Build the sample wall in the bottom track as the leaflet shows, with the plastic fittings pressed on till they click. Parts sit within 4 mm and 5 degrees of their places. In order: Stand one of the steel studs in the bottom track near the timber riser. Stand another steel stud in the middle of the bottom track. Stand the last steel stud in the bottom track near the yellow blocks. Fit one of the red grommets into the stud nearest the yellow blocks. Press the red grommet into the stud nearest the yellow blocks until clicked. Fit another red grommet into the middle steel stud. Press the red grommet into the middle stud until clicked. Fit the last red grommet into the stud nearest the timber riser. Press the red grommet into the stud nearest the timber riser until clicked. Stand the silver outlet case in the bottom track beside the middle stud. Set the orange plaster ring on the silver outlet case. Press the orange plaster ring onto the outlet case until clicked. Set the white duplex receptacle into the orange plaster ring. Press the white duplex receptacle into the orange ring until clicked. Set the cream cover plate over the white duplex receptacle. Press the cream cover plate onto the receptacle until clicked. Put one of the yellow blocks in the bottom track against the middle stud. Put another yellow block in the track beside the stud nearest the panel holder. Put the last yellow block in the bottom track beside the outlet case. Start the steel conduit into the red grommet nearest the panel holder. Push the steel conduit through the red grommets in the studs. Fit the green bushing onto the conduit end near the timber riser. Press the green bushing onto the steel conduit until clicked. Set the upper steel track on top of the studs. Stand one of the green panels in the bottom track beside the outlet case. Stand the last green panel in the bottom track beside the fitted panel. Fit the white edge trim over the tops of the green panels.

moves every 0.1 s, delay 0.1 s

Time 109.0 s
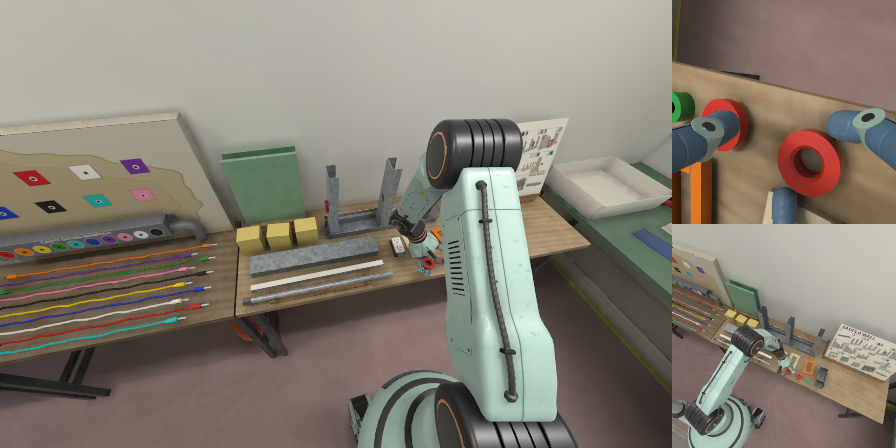C550 R586682362554583489419555518062t500461647i534519647m466520647e549552329 E488550

R494481500497503489500
R490483501495505483500
R489485504496506483500
R491487504498505486500
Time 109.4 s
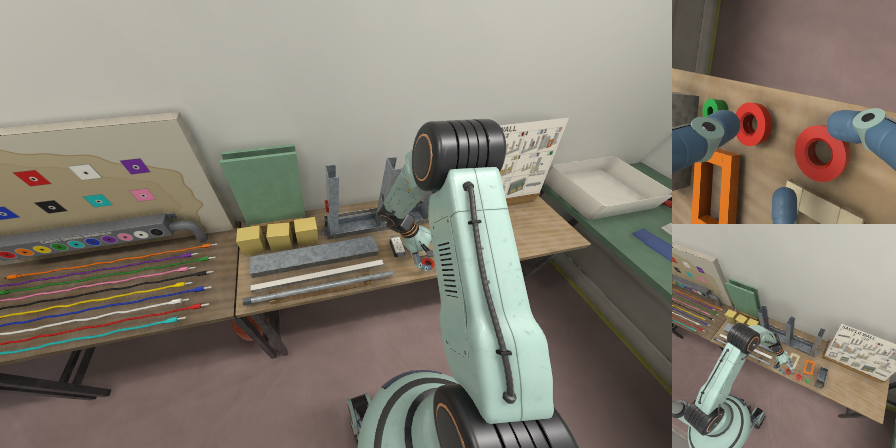C550 R583673362569570481433571519062t500461647i534519647m466520647e542554330 E488550

R495492502499502492500
hold
hold
hold
hold
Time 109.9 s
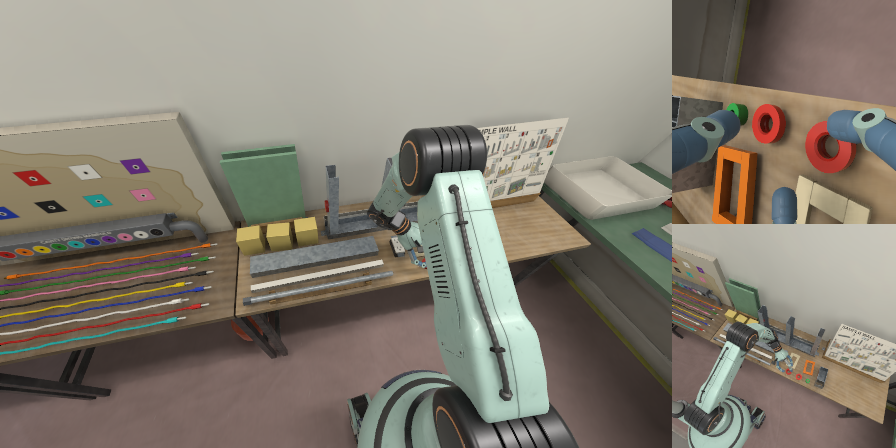C550 R581670363573565479438576520062t500461647i534519647m466520647e540556331 E488550

hold
hold
R501501499
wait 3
R502507500
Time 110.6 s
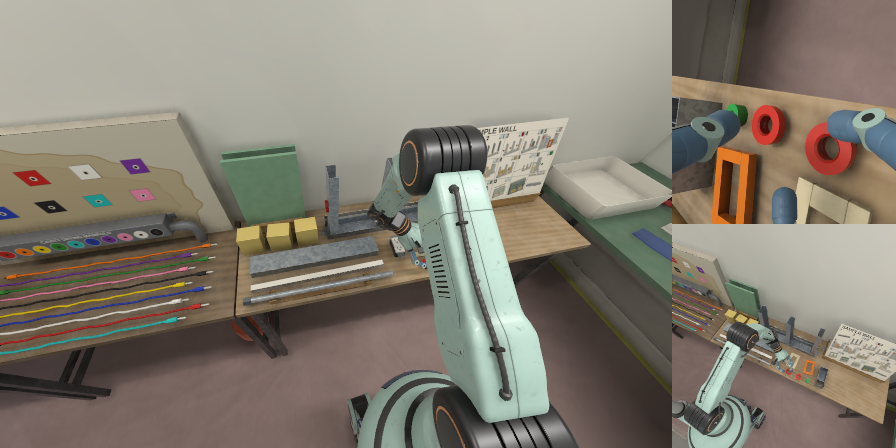C550 R581671363573565479438576520062t500461647i534519647m466520647e540556331 E488550

R504514499
R505517499
R504516499
R504515499
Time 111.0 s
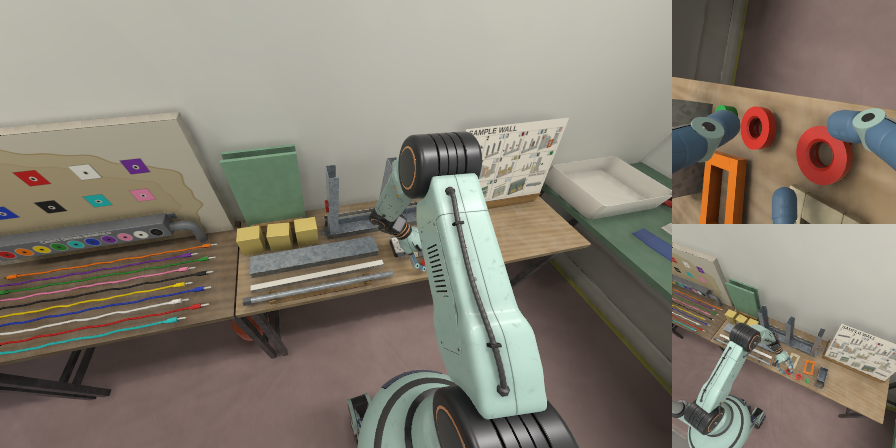C550 R583677362573565478438576520062t500461647i534519647m466520647e541561333 E488550

R503512499
R502509499
R502505500t500506500i495497500m505497500
R501503500t500511500m509494500
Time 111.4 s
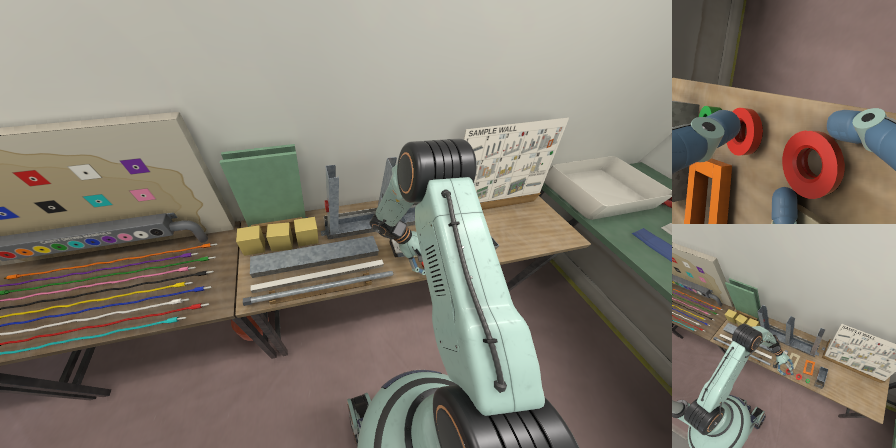C550 R584681362573565478438576520062t500461647i534519647m466520647e541563335 E488550

Rt500505500i495497500m504497500
R500501500500501500500t500505500i495497500m505497500
Rt500502499i497499499m503499499
Rt500505499i493496498m507496498
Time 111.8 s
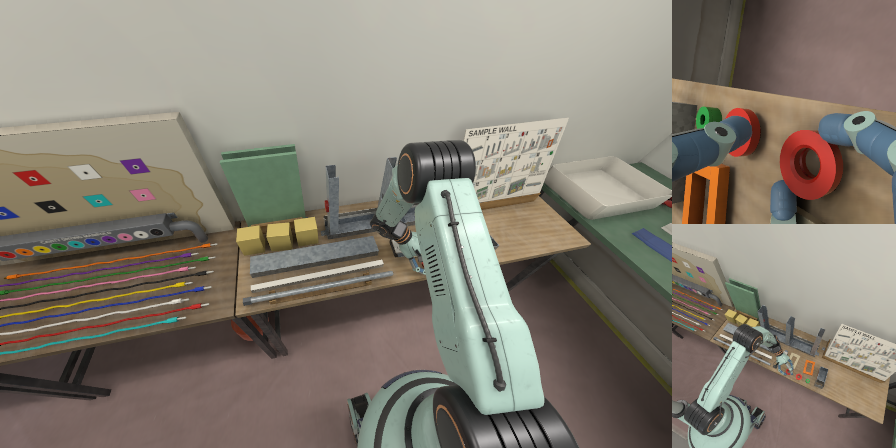C550 R585682362573565478438576520048t500469647i529516647m472516647e541564335 E488550

Rt500506498i491496497m510495497
Ri491496497
Rm509497497
hold
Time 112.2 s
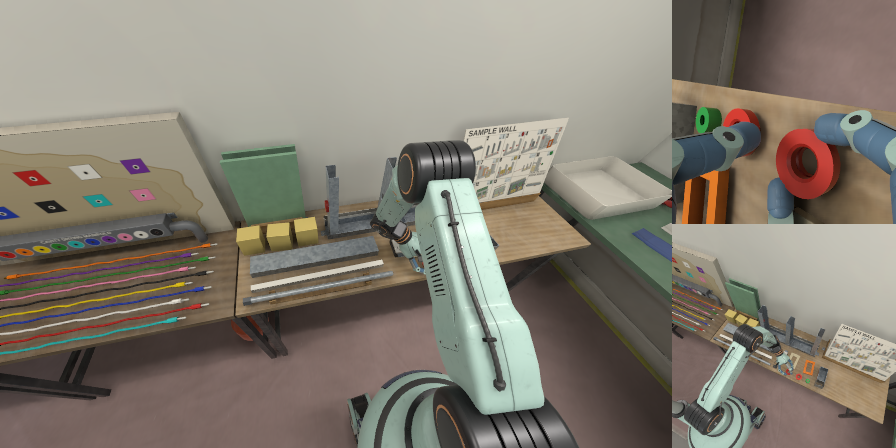C550 R585682362573565478438576520041t500475645i528514646m473513646e541564335 E488550

hold
Ri492498498
hold
hold
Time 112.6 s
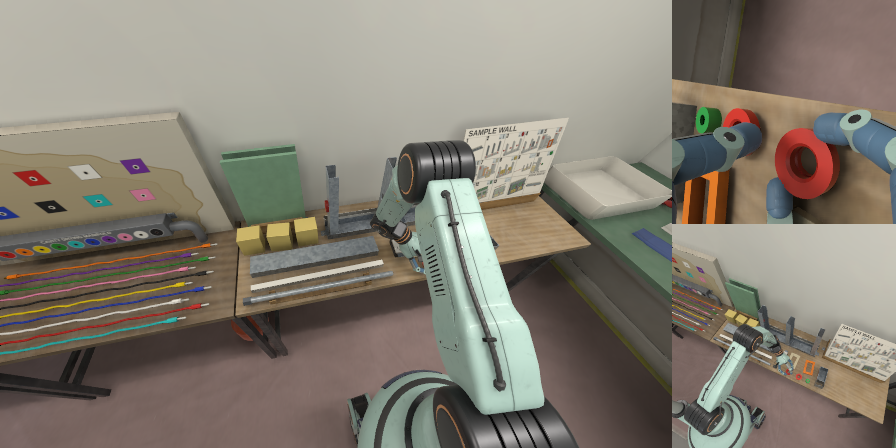C550 R585682362573565478438576520041t500476645i528513646m473512646e541564335 E488550

R500487499500499500500
R499473498499497499500
R493468494493489499500
R486471490486481498500
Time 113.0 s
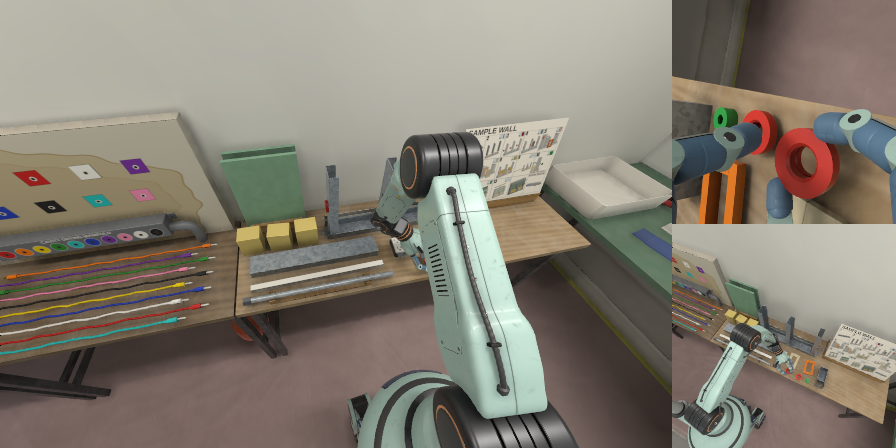C550 R583673361575564481437577512041t500476645i529513646m473512646e540557331 E488550

R481477490482475496500
R479482492480471495500
R477485496479470495500
R476487500480470494500
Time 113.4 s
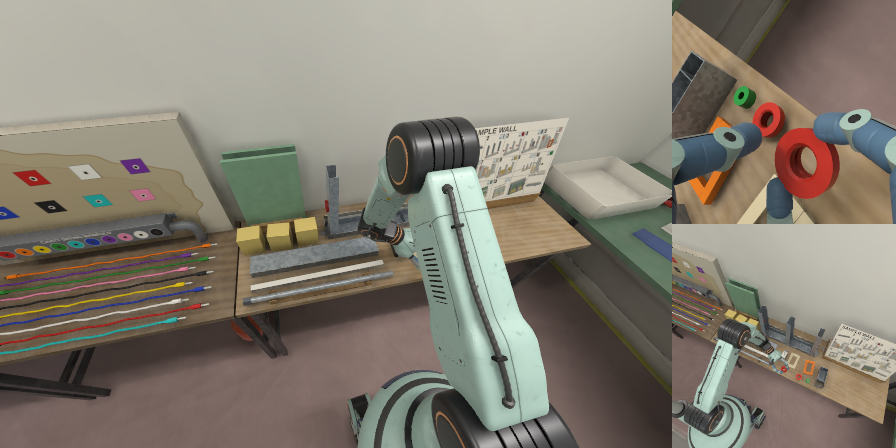C550 R576665358582556494445578471041t500476645i529513646m473512646e533551327 E488550

R476489505481470493500
R475489508481470493500
R474490511482471492500
R472491514482470490500
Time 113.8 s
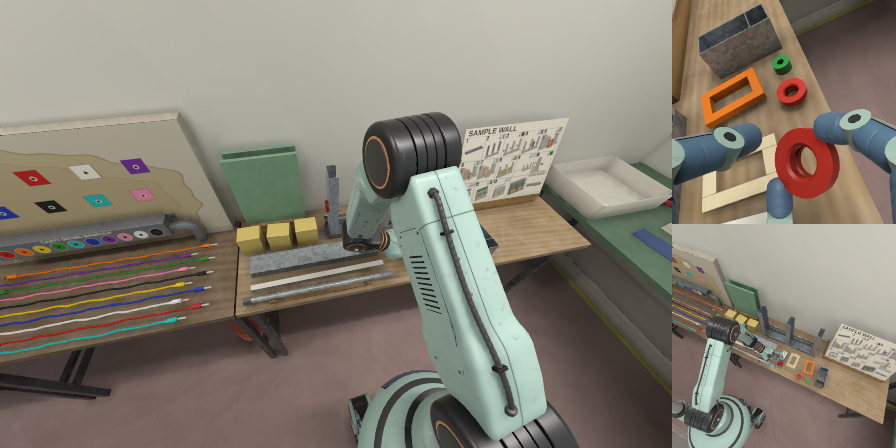C550 R565660361585550518475567430041t500476645i529513646m473512646e524547322 E488550

R471493517483471489500
R471493519484471488500
R471494521484471487500
R471494523485471485500
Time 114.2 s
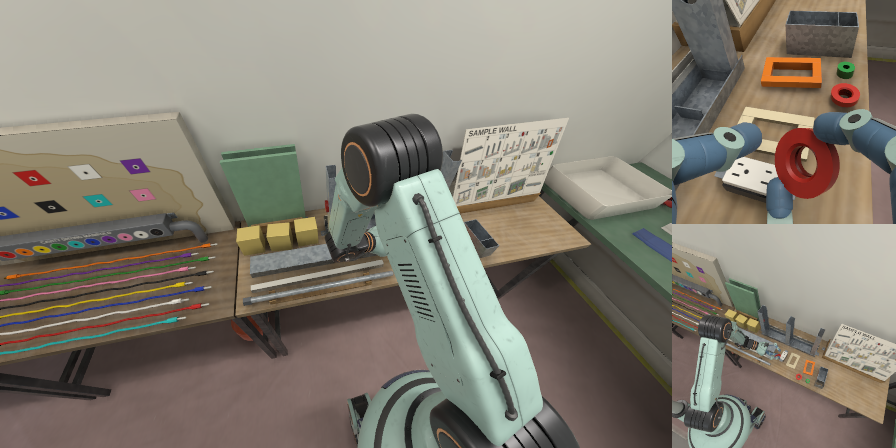C550 R551656371578542545527543414041t500476645i529513646m473512646e516547318 E488550

R472495526486472483500m508499498
R474496528486472481500
R478496531487473479500
R482497533488475478500
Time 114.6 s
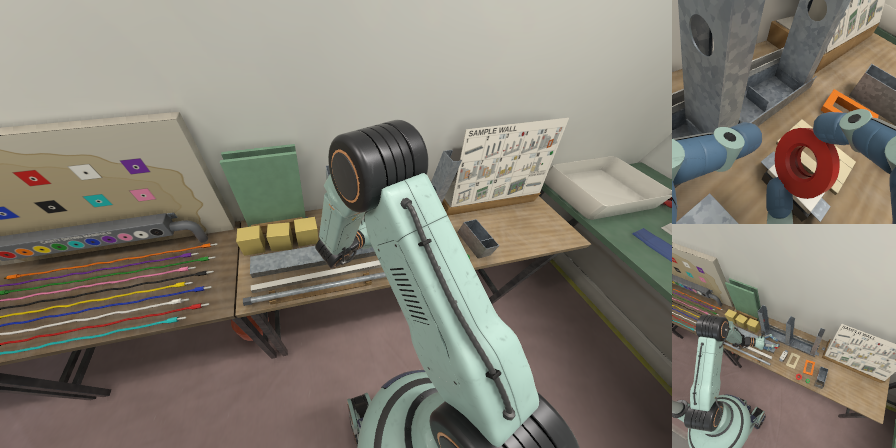C550 R539653384566534567568512428041t500476645i529513646m473512646e513549319 E488550

R487498538489478478500
R492498540492482479500
R496499538495488486500
R497500534498493492500
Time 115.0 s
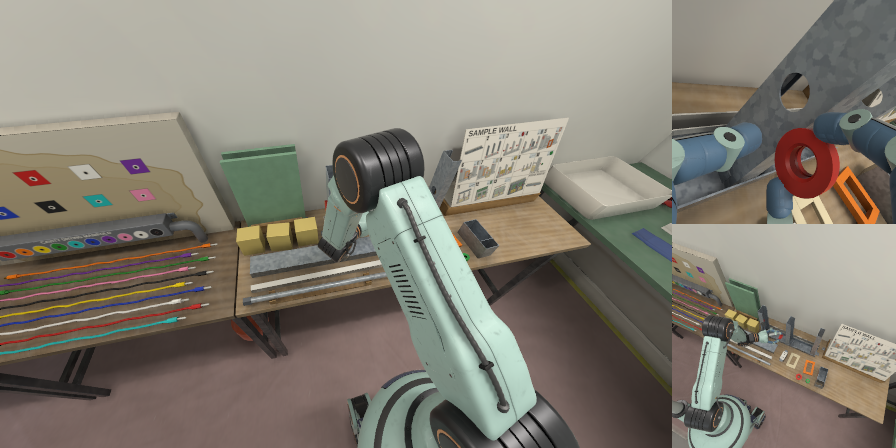C550 R535652400555526579583481448041t500476645i528513646m473512646e515555323 E488550

R497499529
R498500524
R499500515
R500500505
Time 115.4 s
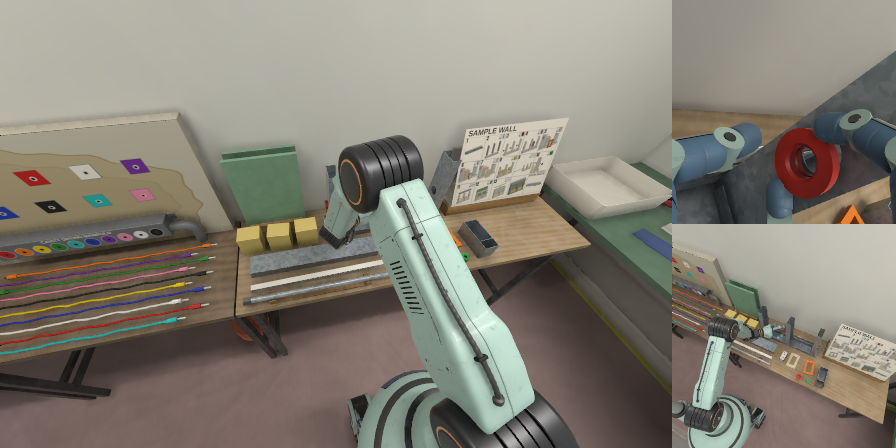C550 R534652411554525580584478450041t500476645i528513646m473512646e516558326 E488550

hold
hold
hold
R503501501500503498500
